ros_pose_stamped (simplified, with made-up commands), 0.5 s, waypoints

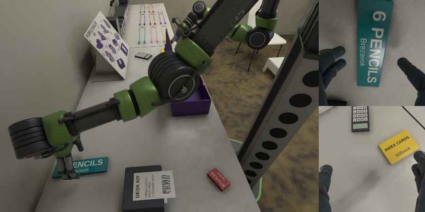R 524 -221 116, 61 -2 -79, -2 -100 2, 126, tips 0 -76 145, 12 74 147, -12 74 147. L 515 612 45, 0 0 -100, 53 -85 0, 85, tips 0 52 146, 12 -50 147, -12 -51 147. Base. Camera 118 757 571, 34 -65 -68, -90 -43 -3
right_pose: {position: {x: 0.5237, y: -0.2210, z: 0.1160}, orientation: {x: 0.946, y: -0.005, z: 0.325, w: 0.011}}
right_gripper: {position: 0.1261}
right_thumb: {thumb_x: 0.0000, thumb_y: -0.0755, thumb_z: 0.1454}
right_index: {index_x: 0.0115, index_y: 0.0743, index_z: 0.1465}
right_middle: {middle_x: -0.0115, middle_y: 0.0741, middle_z: 0.1468}
left_pose: {position: {x: 0.5149, y: 0.6118, z: 0.0449}, orientation: {x: 0.962, y: 0.273, z: 0.000, w: 0.000}}
left_gripper: {position: 0.0849}
left_thumb: {thumb_x: 0.0000, thumb_y: 0.0515, thumb_z: 0.1456}
left_index: {index_x: 0.0115, index_y: -0.0505, index_z: 0.1469}
left_middle: {middle_x: -0.0115, middle_y: -0.0505, middle_z: 0.1469}
base: {forward: 0.0000, left: 0.0000, turn_left: 0.000}

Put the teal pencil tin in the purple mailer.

right_pose: {position: {x: 0.5239, y: -0.2377, z: 0.1159}, orientation: {x: 0.946, y: -0.005, z: 0.325, w: 0.011}}
right_gripper: {position: 0.1258}
right_index: {index_x: 0.0115, index_y: 0.0739, index_z: 0.1466}
right_middle: {middle_x: -0.0115, middle_y: 0.0740, middle_z: 0.1469}
left_pose: {position: {x: 0.5111, y: 0.6118, z: 0.0180}, orientation: {x: 0.961, y: 0.277, z: -0.001, w: 0.001}}
left_gripper: {position: 0.0674}
left_thumb: {thumb_x: 0.0000, thumb_y: 0.0403, thumb_z: 0.1456}
left_index: {index_x: 0.0115, index_y: -0.0410, index_z: 0.1468}
left_middle: {middle_x: -0.0115, middle_y: -0.0410, middle_z: 0.1469}
